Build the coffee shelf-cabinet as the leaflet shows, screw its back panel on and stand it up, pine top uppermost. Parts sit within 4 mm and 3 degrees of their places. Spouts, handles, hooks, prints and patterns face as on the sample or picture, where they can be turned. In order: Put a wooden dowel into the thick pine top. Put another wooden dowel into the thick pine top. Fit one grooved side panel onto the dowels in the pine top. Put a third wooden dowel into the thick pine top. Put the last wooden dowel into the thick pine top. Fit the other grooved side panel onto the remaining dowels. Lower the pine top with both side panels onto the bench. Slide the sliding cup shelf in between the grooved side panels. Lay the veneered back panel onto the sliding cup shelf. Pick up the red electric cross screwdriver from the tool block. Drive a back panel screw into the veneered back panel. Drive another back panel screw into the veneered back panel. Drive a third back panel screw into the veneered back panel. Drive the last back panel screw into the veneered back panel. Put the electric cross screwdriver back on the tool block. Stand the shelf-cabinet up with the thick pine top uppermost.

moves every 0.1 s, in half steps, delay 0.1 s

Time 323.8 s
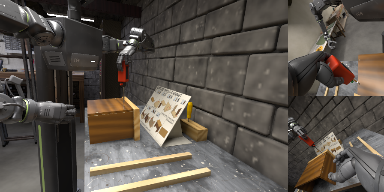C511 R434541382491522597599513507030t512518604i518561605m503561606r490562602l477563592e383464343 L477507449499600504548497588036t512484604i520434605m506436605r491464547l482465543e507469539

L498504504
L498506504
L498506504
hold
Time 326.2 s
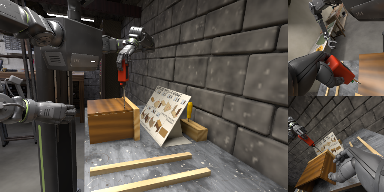C511 R434541382491522597599513507030t512518604i518561605m503561606r490562602l477563592e383464343 L477506448501600504548496587036t513484604i520434605m506436605r491464547l482465542e507467538

hold
L499498502
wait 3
L499496506501500498500
hold
hold
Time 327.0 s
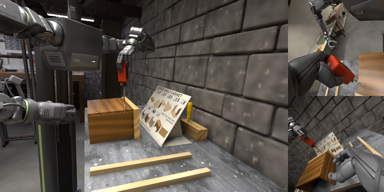C511 R434541382491522597599513507030t512518604i518561605m503561606r490562602l477563592e383464343 L477506448501600504548496588036t513484604i520434605m506436605r491464547l482465542e507467538

hold
hold
Lt502467488
hold
hold
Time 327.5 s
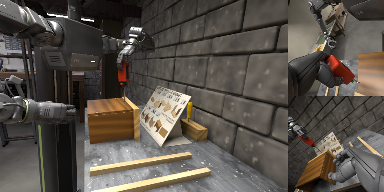C511 R434541382491522597599513507030t512518604i518561605m503561606r490562602l477563592e383464343 L477506449502600504548495587036t513484604i520434605m506436605r491464547l482465542e507467538

L496498503
L497498501497500501500
hold
hold
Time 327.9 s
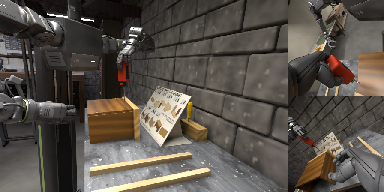C511 R434541382491522597599513507030t512518604i518561605m503561606r490562602l477563592e383464343 L477506448501600504548496587036t512484604i520434605m506436605r491464547l482465542e507467538

hold
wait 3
L496498503502500501500
hold
L498500504
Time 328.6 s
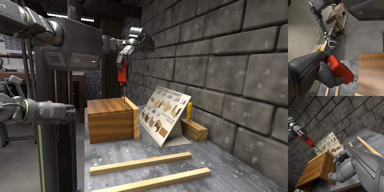C511 R434541382491522597599513507030t512518604i518561605m503561606r490562602l477563592e383464343 L477506448501600504548496588036t512484604i520434605m506436605r491464547l482465542e507467538

L498502504
L498504504
L498504504
L498504504
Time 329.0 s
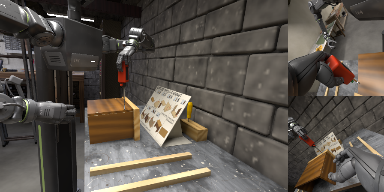C511 R434541382491522597599513507030t512518604i518561605m503561606r490562602l477563592e383464343 L477507448501600504548496587036t512484604i520434605m506436605r491464547l482465542e507468538

L500506504
L498506504
hold
L499500502
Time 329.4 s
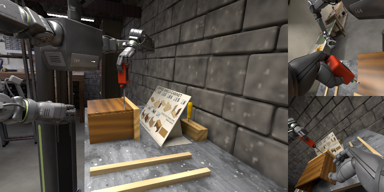C511 R434541382491522597599513507030t512518604i518561605m503561606r490562602l477563592e383464343 L477509449501600504548496587036t512484604i520434605m506436605r491464547l482465542e507468538

hold
hold
hold
L498500504499500497500
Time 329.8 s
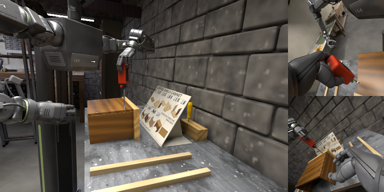C511 R434541382491522597599513507030t512518604i518561605m503561606r490562602l477563592e383464343 L477509448501600504548496587036t512484604i520434605m506436605r491464547l482465542e507469538

L500502504
L500504504
L498504504
L498504504
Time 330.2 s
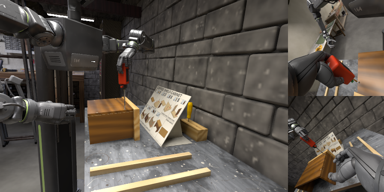C511 R434541382491522597599513507030t512518604i518561605m503561606r490562602l477563592e383464343 L477510449502600504548496588036t512484604i520434605m506436605r491464547l482465542e507469538

L499504502
L499504502
hold
L498500504
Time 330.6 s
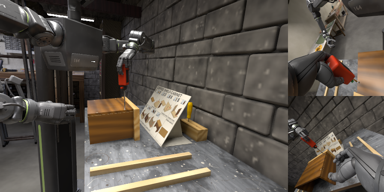C511 R434541382491522597599513507030t512518604i518561605m503561606r490562602l477563592e383464343 L477511448502600504548496588036t512484604i520434605m506436605r491464547l482465542e507470538

hold
hold
hold
L498500504
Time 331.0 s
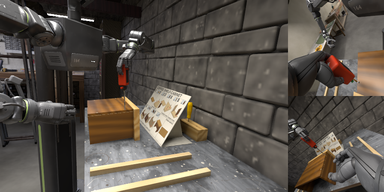C511 R434541382491522597599513507030t512518604i518561605m503561606r490562602l477563592e383464343 L477511448502600504548496588036t512484604i520434605m506436605r491464547l482465542e507470538

hold
hold
L500502504
hold
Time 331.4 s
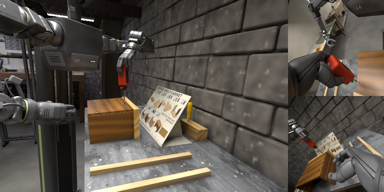C511 R434541382491522597599513507030t512518604i518561605m503561606r490562602l477563592e383464343 L477511449502600504548496588036t512484604i520434605m506436605r491464547l482465542e507470538

L500504504
L498506504
hold
L498508504
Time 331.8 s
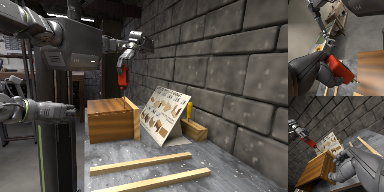C511 R433541382491522597599513507030t512518604i518561605m503561606r490562602l477563592e383464343 L477511449502600504548496588036t512484604i520434605m506436605r491464547l482465542e507470538

hold
hold
hold
hold
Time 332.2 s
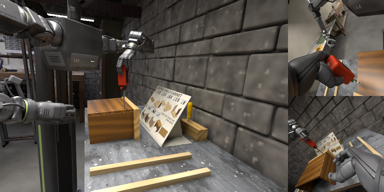C511 R433541382491522597599513507030t512518604i518561605m503561606r490562602l477563592e383464343 L477511449502600504548496588036t513484604i520433605m505436605r491464547l482465542e507470538

hold
L500508504
hold
hold
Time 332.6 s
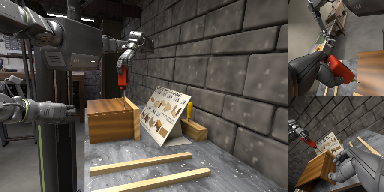C511 R433541382491522597599513507030t512518604i518561605m503561606r490562602l477563592e383464343 L477511449502600504548496588036t513484604i520433605m505436605r491464547l482465542e507470538

hold
hold
hold
hold
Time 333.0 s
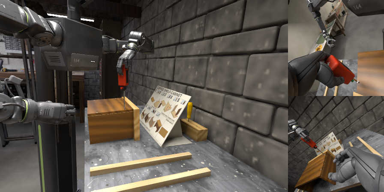C511 R433541382491522597599513507030t512518604i518561605m503561606r490562602l477563592e383464343 L477512449502600504548496588036t513484604i520433605m505436605r491464547l482465542e507470539

hold
hold
hold
L501508503
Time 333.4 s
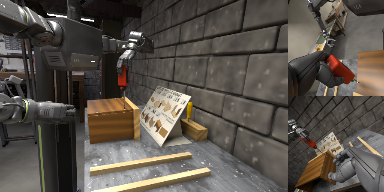C511 R433541382491522597599513507030t512518604i518561605m503561606r490562602l477563592e383464343 L477512449502600504548496588036t514484604i520433605m505436605r491464547l482465542e507470539

hold
hold
L498506504500502500500
hold
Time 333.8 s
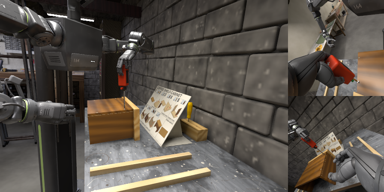C511 R433541382491522597599513507030t512518604i518561605m503561606r490562602l477563592e383464343 L477512449502600504548496588036t514484604i520433605m505436605r491464547l482465542e507470538

hold
hold
hold
hold
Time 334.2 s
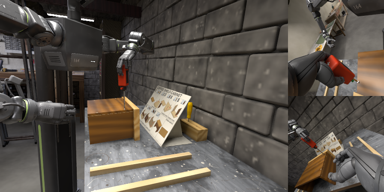C511 R433541382491522597599513507030t512518604i518561605m503561606r490562602l477563592e383464343 L477512449502600503548496588036t514484604i520433605m505436605r491464547l482465542e507470538

hold
hold
Lt500467488m500516496
hold
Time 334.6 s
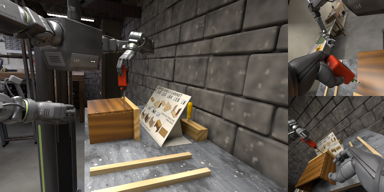C511 R433541382491522597599513507030t512518604i518561605m503561606r490562602l477563592e383464343 L477512449502600503548496588036t514484604i520433605m505436605r491464547l482465542e507470538

L500508504
L500512504
L502512505
hold
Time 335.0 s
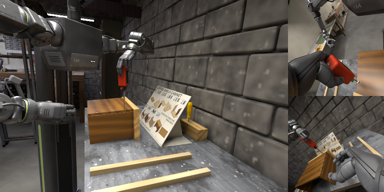C511 R433541382491522597599513507030t512518604i518561605m503561606r490562602l477563592e383464343 L477512449502600503548496588036t514484604i520433605m506436605r491464547l482465542e507470539

L502512505
hold
L501512503
hold
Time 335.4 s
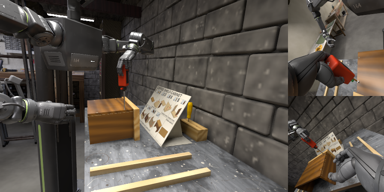C511 R433541382491522597599513507030t512518604i518561605m503561606r490562602l477563592e383464343 L477512449502600503548496588036t514484604i520433605m506436605r491464547l482465542e507471539

L498512504
L500512504
L500512504
hold
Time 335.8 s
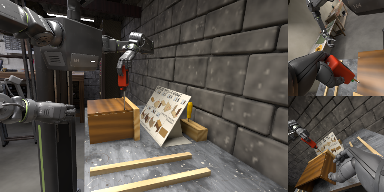C511 R433541382491522597599513507030t512518604i518561605m503561606r490562602l477563592e383464343 L477513449502600503548496588036t514484604i520433605m506436605r491464547l482465542e507471539

Lt499467488
hold
hold
L500512504
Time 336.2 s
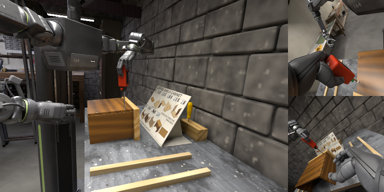C511 R433541382491522597599513507030t512518604i518561605m503561606r490562602l477563592e383464343 L477513449502600503548496588036t514484604i520433605m506436605r491464547l482465542e507471539

hold
hold
hold
hold
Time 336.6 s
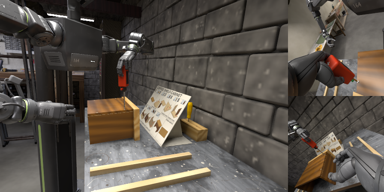C511 R433541382491522597599513507030t512518604i518561605m503561606r490562602l477563592e383464343 L477513449502600503548496588036t514484604i520433605m506436605r491464547l482465542e507471539

hold
hold
hold
hold
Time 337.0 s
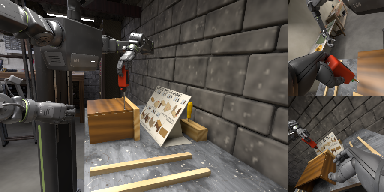C511 R433541382491522597599513507030t512518604i518561605m503561606r490562602l477563592e383464343 L477513449502600503548496588036t514484604i520433605m506436605r491464547l482465542e507471539

L500512504t498467488i499516497
hold
hold
hold
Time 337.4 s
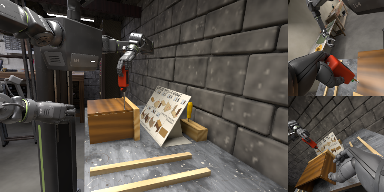C511 R433541382491522597599513507030t512518604i518561605m503561606r490562602l477563592e383464343 L477513449502600503548496588036t514483604i520433605m506436605r491464547l482465542e507471539

hold
hold
hold
hold
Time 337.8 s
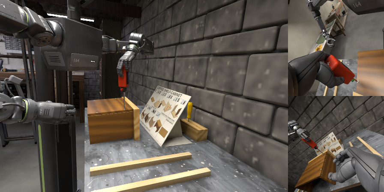C511 R433541382491522597599513507030t512518604i518561605m503561606r490562602l477563592e383464343 L477513449502600503548496588036t514483604i520433605m506436605r491464547l482465542e507471539

hold
hold
hold
hold
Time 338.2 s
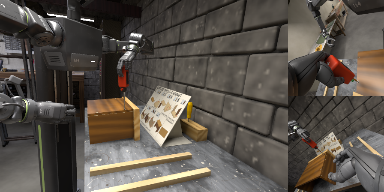C511 R433541382491522597599513507030t512518604i518561605m503561606r490562602l477563592e383464343 L477513449502600503548496588036t514483604i520433605m506436605r491464547l482465542e507471539

L499512502502502501500
L499514502t497467488
hold
L501514503
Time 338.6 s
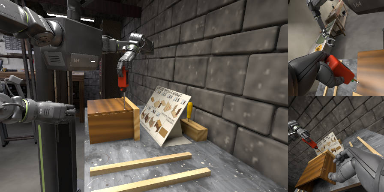C511 R433541382491522597599513507030t512518604i518561605m503561606r490562602l477563592e383464343 L477514449501600503548496588036t513483604i520433605m506436605r491464547l482465542e507471539

hold
hold
L500514504
hold
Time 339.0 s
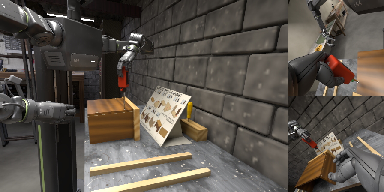C511 R433541382491522597599513507030t512518604i518561605m503561606r490562602l477563592e383464343 L477514448501600504548496588036t513483604i520433605m506436605r491464547l482465542e507472538

L500514504
Lt503467488i499517497m499517494
hold
L502514505
